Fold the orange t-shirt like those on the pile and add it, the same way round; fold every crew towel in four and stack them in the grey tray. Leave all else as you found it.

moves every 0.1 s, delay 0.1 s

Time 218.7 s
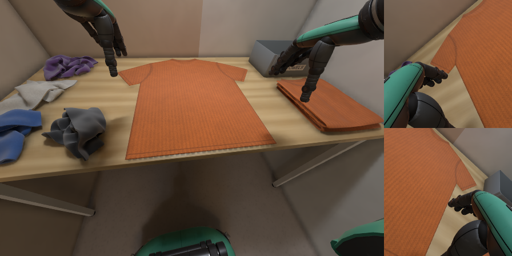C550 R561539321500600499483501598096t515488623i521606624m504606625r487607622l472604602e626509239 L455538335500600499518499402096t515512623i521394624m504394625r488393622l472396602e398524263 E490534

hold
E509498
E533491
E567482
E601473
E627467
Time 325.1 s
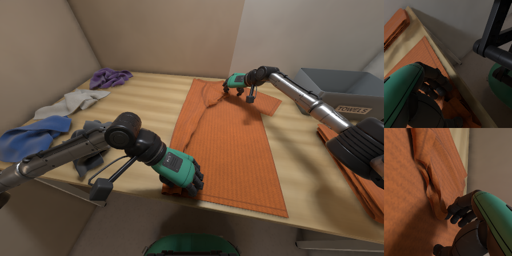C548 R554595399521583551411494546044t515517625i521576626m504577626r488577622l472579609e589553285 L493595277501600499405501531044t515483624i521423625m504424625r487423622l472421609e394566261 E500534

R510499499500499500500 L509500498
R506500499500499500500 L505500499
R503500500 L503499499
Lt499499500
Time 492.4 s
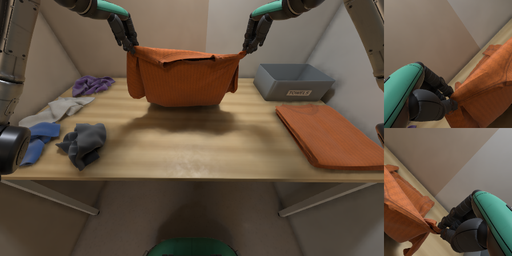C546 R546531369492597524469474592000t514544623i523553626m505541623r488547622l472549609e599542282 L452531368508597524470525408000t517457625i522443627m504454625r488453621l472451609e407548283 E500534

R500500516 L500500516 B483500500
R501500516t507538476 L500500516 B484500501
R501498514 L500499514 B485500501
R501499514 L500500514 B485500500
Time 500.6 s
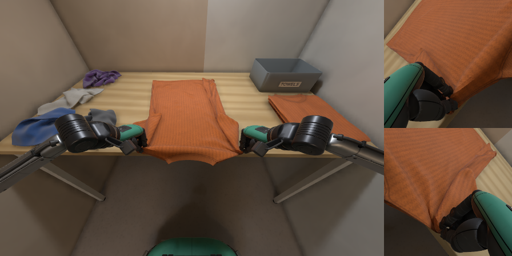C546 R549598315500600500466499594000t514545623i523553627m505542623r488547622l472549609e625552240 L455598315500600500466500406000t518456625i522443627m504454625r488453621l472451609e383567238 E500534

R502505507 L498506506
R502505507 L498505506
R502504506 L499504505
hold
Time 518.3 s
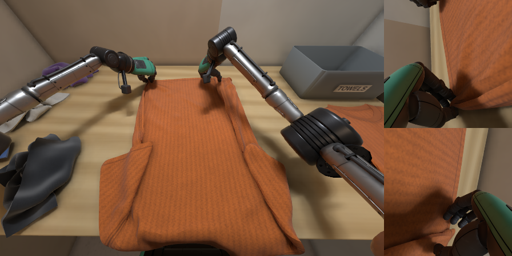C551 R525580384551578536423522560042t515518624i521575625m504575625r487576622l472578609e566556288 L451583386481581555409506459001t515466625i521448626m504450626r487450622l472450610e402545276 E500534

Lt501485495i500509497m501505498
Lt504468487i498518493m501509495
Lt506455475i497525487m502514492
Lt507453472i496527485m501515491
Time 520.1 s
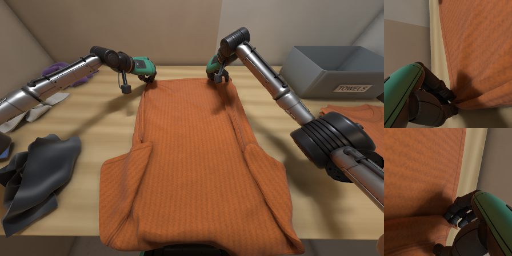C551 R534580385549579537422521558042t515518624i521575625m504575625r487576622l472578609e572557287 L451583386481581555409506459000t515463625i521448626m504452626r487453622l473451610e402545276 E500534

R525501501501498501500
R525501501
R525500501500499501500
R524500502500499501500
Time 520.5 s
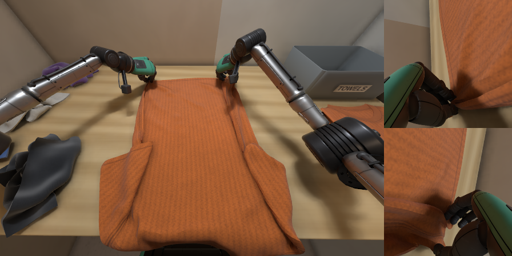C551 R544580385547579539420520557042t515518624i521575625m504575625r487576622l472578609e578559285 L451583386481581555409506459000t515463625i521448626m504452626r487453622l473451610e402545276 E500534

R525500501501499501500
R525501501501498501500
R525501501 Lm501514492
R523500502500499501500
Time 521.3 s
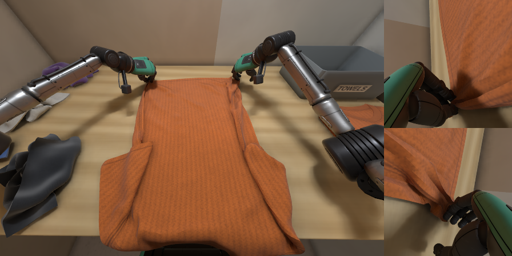C551 R561580386544580541418517554042t515518624i521575625m504575625r487576622l472578609e587559280 L451583386481581555409506459000t515463625i521448626m504452626r487453622l473451610e402545276 E500534

R503500500
hold
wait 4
R500501502
hold
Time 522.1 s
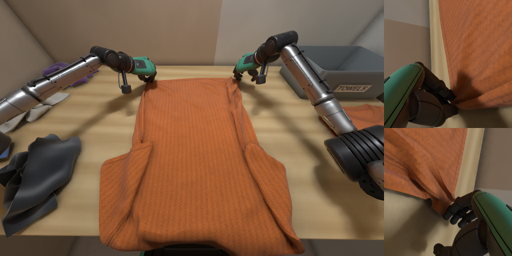C551 R562580386544580541418517554042t515518624i521575625m504575625r487576622l472578609e588559280 L451583386481581555409506459000t515463625i521448626m504452626r487453622l473451610e402545276 E500534

hold
hold
R498498500501499502500t500503500i500498500m500498500r500498500l501498500
R496497500502497504500t500506500i500496500r500494500l501494500
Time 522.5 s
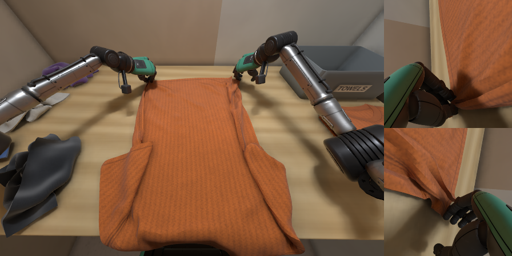C551 R562580386544580541418517554042t515518624i521575625m504575625r487576622l472578609e588559280 L451583386481581555409506459000t515463625i521448626m504452626r487453622l473451610e402545276 E500534

R494496499503495506500t500502500i500498500r500498500l500498500
R493498499504494508500t500506499i500496499m500498500r500495500l500495500
R493502499505492510500t500499500i500501500m500499500r500502500l500502500
R494506499505492511500
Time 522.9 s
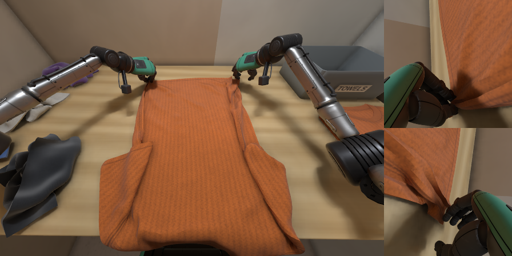C551 R559579386533581548413507548033t515524624i521571625m504573625r487571622l472573609e590561279 L451583386481581555409506459000t515463625i521448626m504452626r487453622l473451610e402545276 E500534

R496510499504493509500
R498511500503495506500
R500509501
R500507501
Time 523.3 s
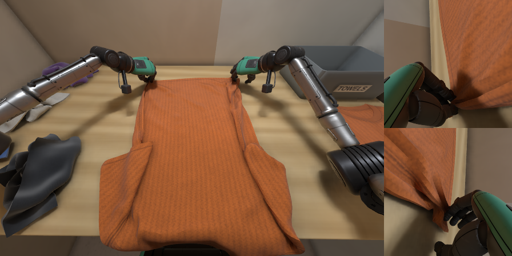C551 R557582386519581555409494540036t515522624i521573625m504572625r487574622l473575609e591565275 L451583386481581555409506459000t515463625i521448626m504452626r487453622l473451610e402545276 E500534

R500504500
hold
Rt500499500
hold
Rt500502500i500497500m500498500r500497500l500497500
R499502501t500504500i500495500m500495500r500495500l500495500
R498502501r500494500
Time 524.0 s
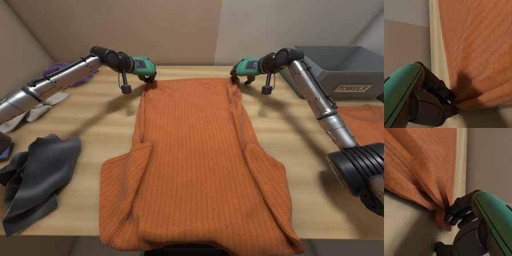C551 R557583386519581555409494540036t515521624i521572625m504572625r487573622l473575609e591566275 L451583386481581555409506459000t515463625i521448626m504452626r487453622l473451610e402545276 E500534

R497503502t500504500i501495500m500495500r500494500l500495500
R497503502t500504500i501494500m500495500r500494500l500495500
R497503502m500495500r500494500l500495500
R497503502499500500500t500504500i500494500m500495500r500494500l500495500
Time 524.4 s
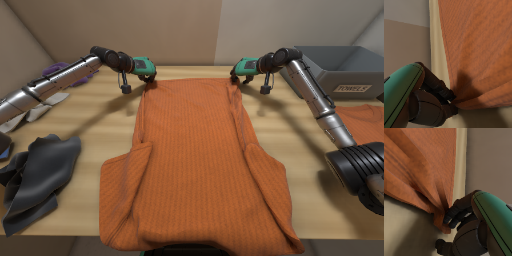C551 R556583387519581555409494540024t515526624i521567626m504566625r487565622l472568609e591566275 L451583386481581555409506459000t515463625i521448626m504452626r487453622l473451610e402545276 E500534

R497503502t500504500i500494500m500495500r500494500l500495500
R497503501t500504500i500494500m500495500r500494500l500495500
R498503501t499504500i500494500m500495500r500494500l500495500
R497503502t499504500i500493499m500495500r500494500l500495500
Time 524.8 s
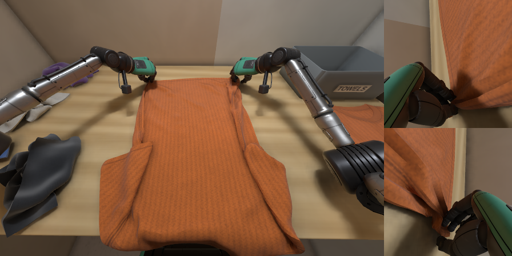C551 R555583387518581555409493540014t516531624i521561626m504559625r487558622l472562609e590565276 L451583386481581555409506459000t515463625i521448626m504452626r487453622l473451610e402545276 E500534

R497503502t500504500i501493499m500495500r500494500l500495500
R497504502t500504500i501493499m500495500r500494500l500495500
R498503502t500505500i500494500m500495500r500494499l500494500
R498504502t500505500i500495500m500495500l500494500
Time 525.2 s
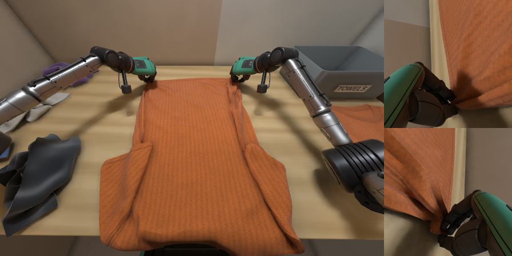C551 R553583388518581555409493540003t515536624i521554625m504553625r487551622l472556609e589565276 L451583386481581555409506459000t515463625i521448626m504452626r487453622l473451610e402545276 E500534

R499504501t500505500i500494499m500495500l501495500
Rt500507500
Rt501512496i499493497m500497498
Rt504530487i498484493m500493496
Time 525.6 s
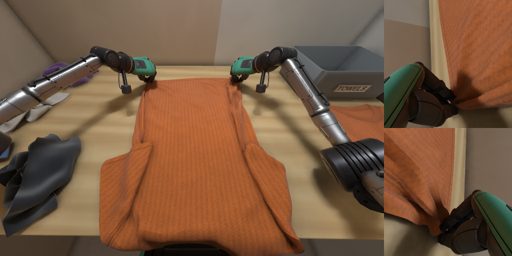C551 R553583388519581555409493540000t515536626i521550626m504548626r487547621l472550610e588565277 L451583386481581555409506459000t515463625i521448626m504452626r487453622l473451610e402545276 E500534

Rt507544475i497476487m501489493
Rt508548472i497475486m501489494
hold
hold
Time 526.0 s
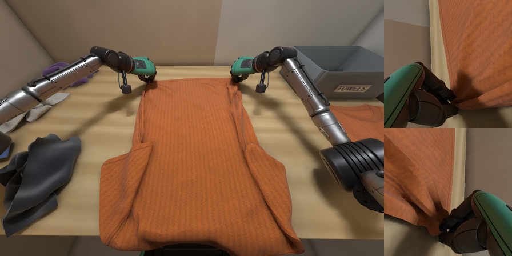C551 R553583388519581555409493540000t514538625i521549625m504543623r487547621l473549609e588565277 L451583386481581555409506459000t515463625i521448626m504452626r487453622l473451610e402545276 E500534

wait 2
R501503501 L500502501
R502501502500500500500 L500500502
R504498503500501501500 L501497503500499499500
R506495504500502501500 L501494504501498499500
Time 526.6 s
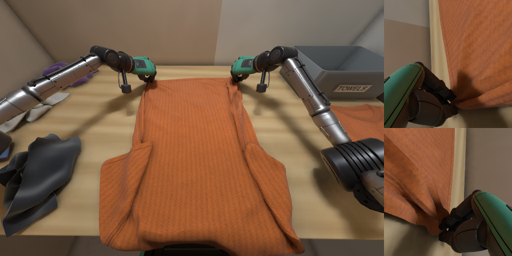C551 R553582388518581555409493540000t514539625i522551626m505543623r487547621l473549609e589565277 L451583386481582555409506459000t515463625i521448626m504452626r487453622l473451610e402545276 E500534

R507492504501502501500 L502490503501497499500
R507490504501502501500 L502489503501497498500
R508490504501502502500 L502489503501497498500
R507490504501502502500t507543473 L501490503501497499500
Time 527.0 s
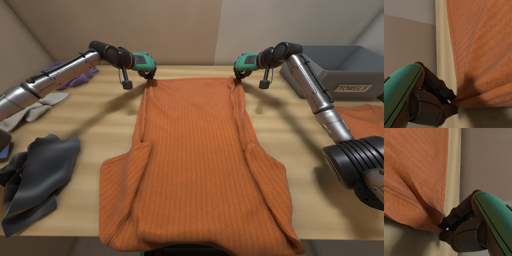C552 R556579390519581555410491543000t514541625i522551626m505543623r487547621l473549609e589564277 L452579387481581555411509455000t515462625i522448626m504452626r487453622l473451610e402544277 E500534

R507491504501502501500 L501491503501497499500e501493502
R507491504501502501500 L501491503
R506493503501502501500 L501492502500498499500
R503496501t507541474 L501496501
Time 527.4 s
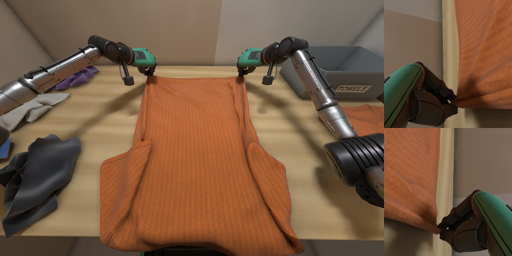C551 R559576391518581556411489545000t514542624i522552626m505544624r487547621l473549609e589562278 L452576388480581555413510453000t515462625i522448626m504452626r487453622l473451610e403542277 E500534

R502498501500501500500
hold
R500500500
hold
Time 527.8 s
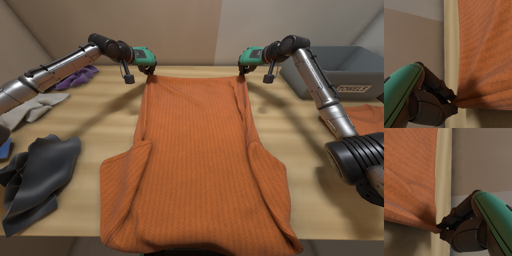C551 R560575392519581556412489546000t514542624i522552626m505544624r487547621l473549609e589561278 L453575389480581554413511452000t515462625i522448626m504452626r487453622l473451610e403541278 E500534

hold
hold
R500500499
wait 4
Re507495500
R500499500e514488499
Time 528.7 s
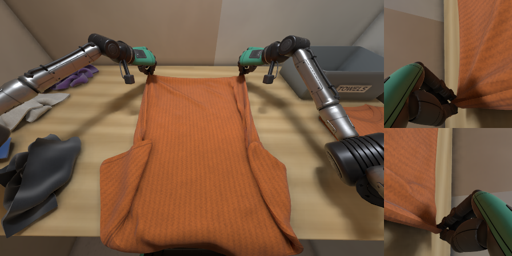C551 R560575392519581556412489546000t514542624i522552626m505544624r487547621l473549609e589562278 L452575389480581554413511452000t515462625i522447626m504452626r487453622l473451610e403541278 E500534

Re517483499
Re515480498
R500499499e514480498
Re512480499
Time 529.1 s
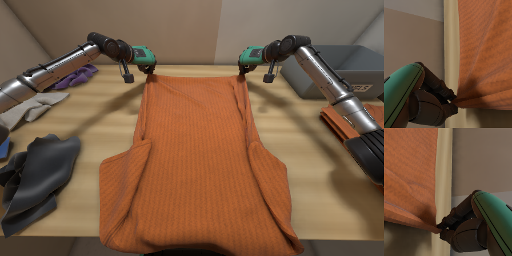C552 R560575392519581555412489546000t514543624i522552626m505544624r487547621l473549609e595555277 L452575388480581554413511452000t515462625i522447626m504452626r487453622l473451610e403541277 E500534

Re511481499
Re509480499
Re508480500
hold
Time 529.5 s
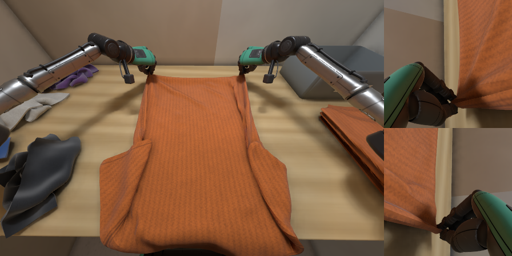C552 R560575392519581555412489546000t514543624i522552626m505544624r487547621l473549609e599547277 L452575389480581554413511452000t515462625i522447626m504452626r487453622l473451610e403541278 E500534

hold
hold
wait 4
R500499501 L500499501
R501499503 L500499503
